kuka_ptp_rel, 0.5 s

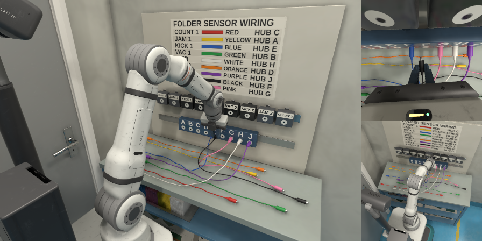R joints 4 17 109 9 34 -20, 609 -19 156, 34 7 -94, 16 -99 -1, 13. Torso joints 464. Base. Camera -228 -434 671, 73 53 -43, 58 -82 -3

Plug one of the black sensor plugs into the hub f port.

PTP_REL {A1 0.24, A2 2.92, A3 -1.11, A4 -1.35, A5 -1.98, A6 3.92}
GRIP(0.4)
